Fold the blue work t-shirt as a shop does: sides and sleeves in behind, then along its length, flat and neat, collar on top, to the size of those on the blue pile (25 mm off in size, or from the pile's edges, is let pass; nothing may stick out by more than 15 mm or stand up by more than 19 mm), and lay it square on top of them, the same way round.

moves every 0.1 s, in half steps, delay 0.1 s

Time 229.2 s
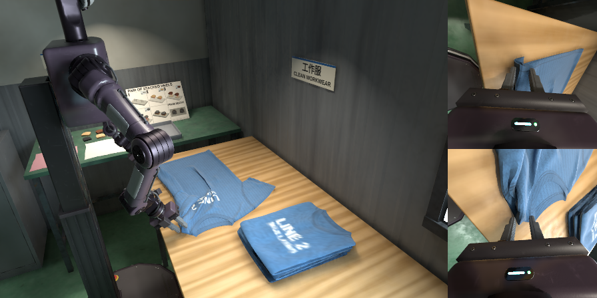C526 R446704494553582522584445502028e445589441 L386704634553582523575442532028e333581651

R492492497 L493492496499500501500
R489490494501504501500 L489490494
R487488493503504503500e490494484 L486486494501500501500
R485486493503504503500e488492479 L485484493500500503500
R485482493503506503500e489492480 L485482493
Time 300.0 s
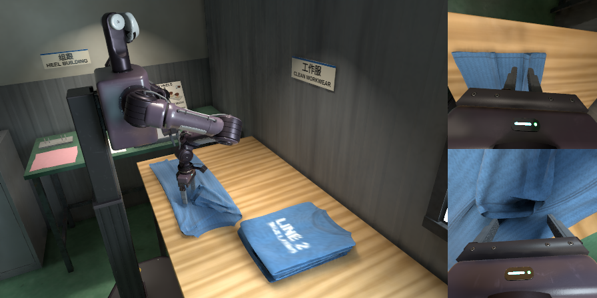C526 R446704550500600500477500403106e496606503 L422685652516598507591483538022e353571666

R484498498500496500500
R486496497
R487494495
R487486495
R487478495
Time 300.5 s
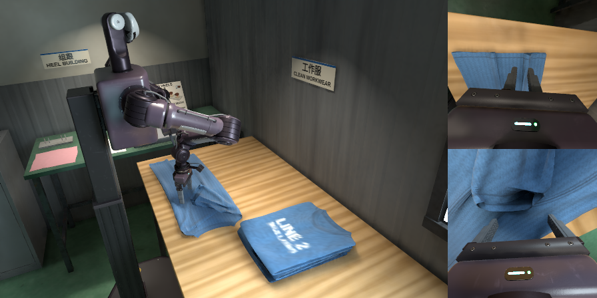C526 R443703550500600500479500402107e495606505 L422685652516598507591483538022e353571666

R492474497
R496474496500502500497
R499474493500506500500
R502476493501510499490e507482499
R504474490500512500500e510470502
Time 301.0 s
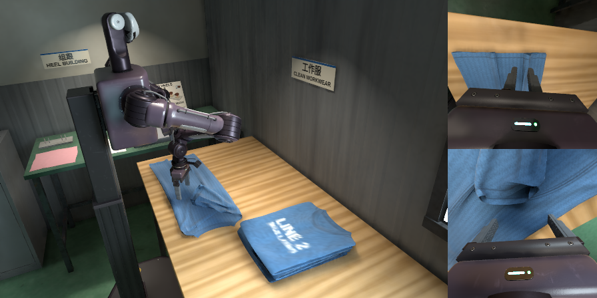C526 R441696549500600500476500403107e496603505 L422685652516598507591483538022e353571666

R505474485500512500500e511462503
R507474482500512500500e513464493
R510472479500514500495
R513470476500514500500
R516470473500512500496e511466471
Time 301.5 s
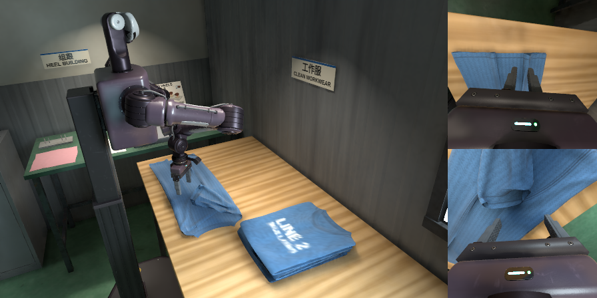C526 R444689545500600501464501407092e499595501 L422685652516598507591483539022e353571666

R519470471500512500500e509462466
R520468469500512500496e508466456
R525468468500512500500
R526470467500512500500
R523472469500510500500
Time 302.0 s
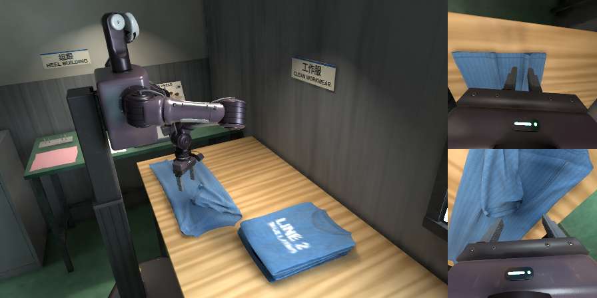C526 R450680537500600501453501412084e501585488 L422685652516598507591483538022e353571666

R522476474500508500496
R517482481500506500500
R510488485500504500500
R504494490
R502498496
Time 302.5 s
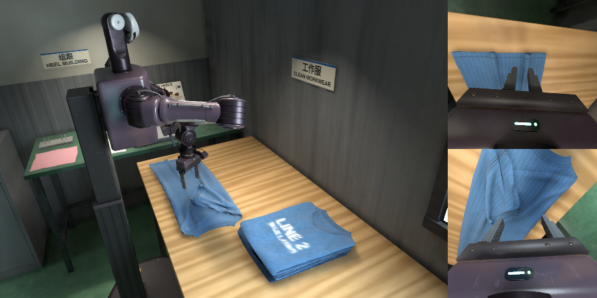C526 R455675532500600501448501415080e500581479 L422685652516598507591483538022e353571666

hold
hold
R497506500
R496512501500498500500
R493520504500496500500
R487526507500494500500
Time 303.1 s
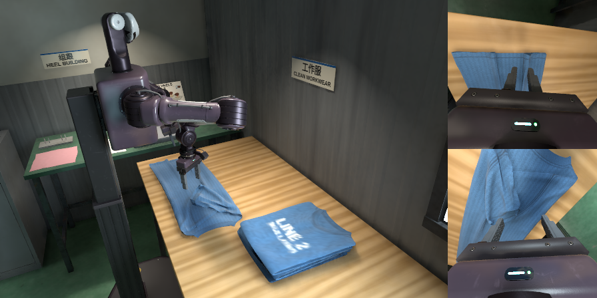C526 R455677532500600501449501414080e500583481 L422685652516598507591483538022e353571666

R486532508500494500500
R487534510500492500500
R489536508500492500500
R489536505500492500503
R490534504500492500500e500516520
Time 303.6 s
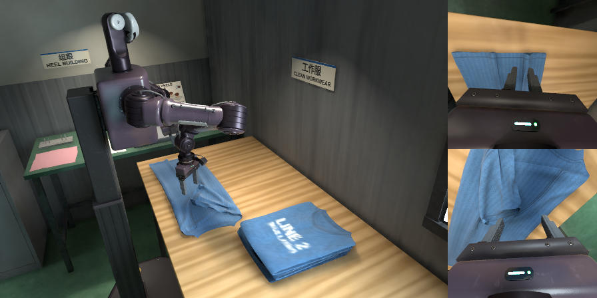C526 R451687535500600500455500411080e500591487 L422685652516598507591483539022e353571666

R493532504500492500500
R496532501500494500496
R497532500500494500500
R499532499
R497530497500500500506
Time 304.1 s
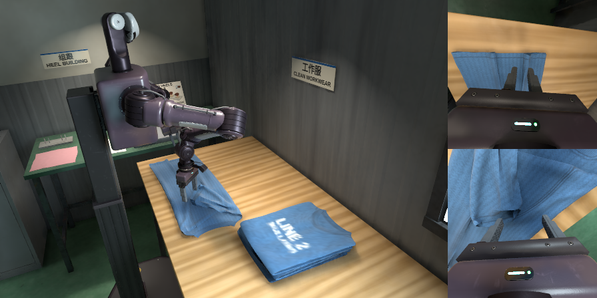C526 R450696536500600499461499408083e499596490 L422685652516598507591483539022e353571666

R499528496
R500528497
R500526497
R499522499
R499514499
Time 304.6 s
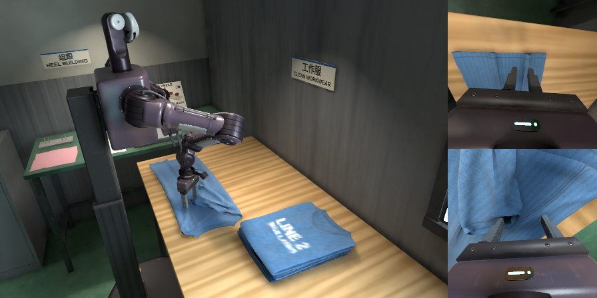C526 R450704536500600499461499408079e498600490 L422685652516598507591483538022e353571666

R499510499501500499494
R499506496
R496502493500500500489
R496500493
R497500491501500501495
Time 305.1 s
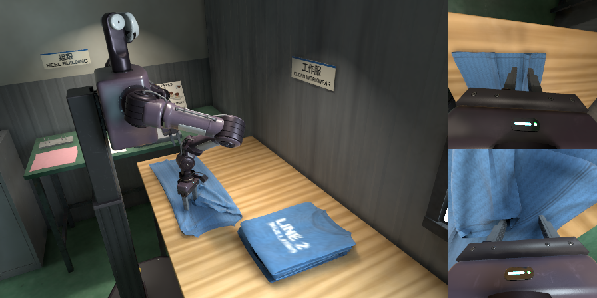C526 R450706536500600499461499408068e498602490 L422685652516598507591483538022e353571666

R497500491
R497498494500500500495
R497498494
R497500494500500500495
R497500491
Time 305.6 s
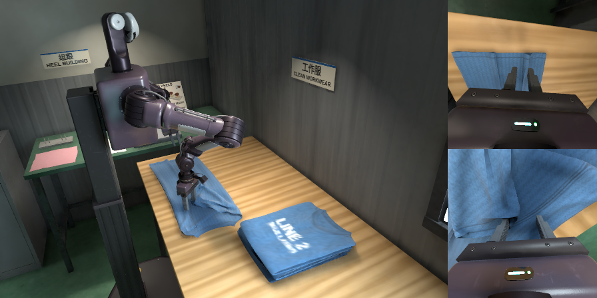C526 R449706534500600499461499408053e498601488 L422685652516598507591483538022e353571666

R497498491500500500495
R496498493
R496500493501500499495
R496500493
R496500493500500500495
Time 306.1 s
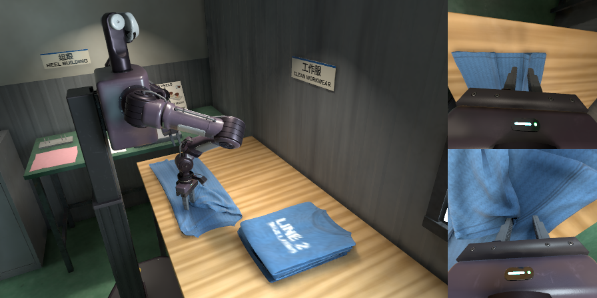C526 R449706533500600500461500408043e497601487 L422685652516598507591483538022e353571666

R497500491
R497500491
hold
hold
hold
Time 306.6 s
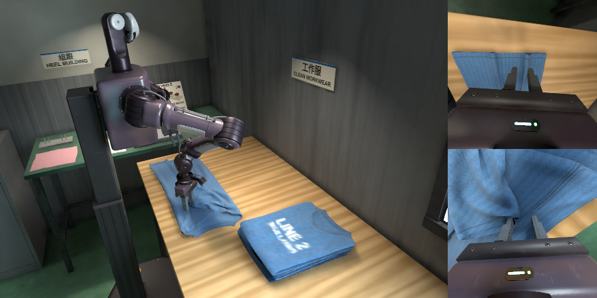C526 R448706532500600500461500408038e497601486 L422685652516598507591483538022e353571666

R499498501500498500495
R498498504500498500490
R497498506
R496498504500500500485
R497500506
R497500506501500499495
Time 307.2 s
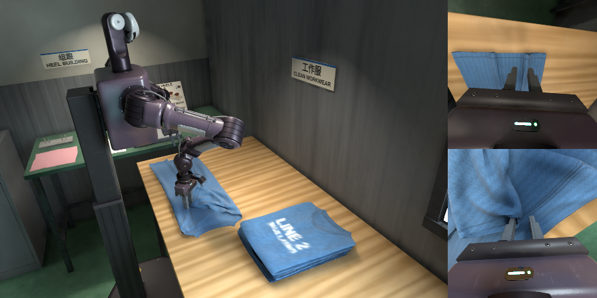C526 R448706533500600499461499408023e497602489 L422685652516598507591483538022e353571666

R498500504
R500498503501500501494
R500498503
R501500504500500500494
R501500504500500500494
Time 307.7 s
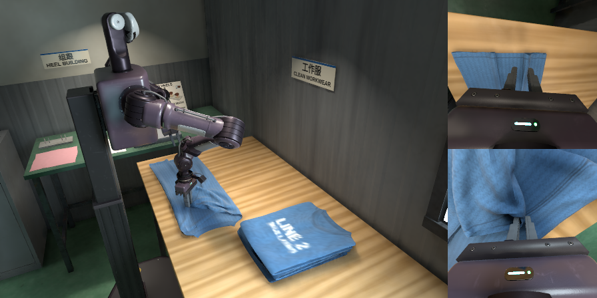C526 R448706535500600500461500408005e497602490 L422685652516598507591483538022e353571666

R501500504
hold
R500500500
hold
hold
hold
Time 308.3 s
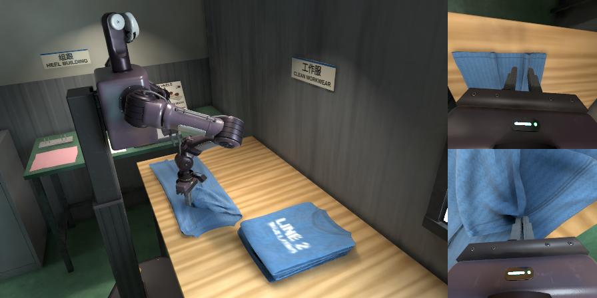C526 R448706536500600500461500408003e497602490 L422685652516598507591483538022e353571666

hold
hold
R499498499500500500497
hold
R500500497
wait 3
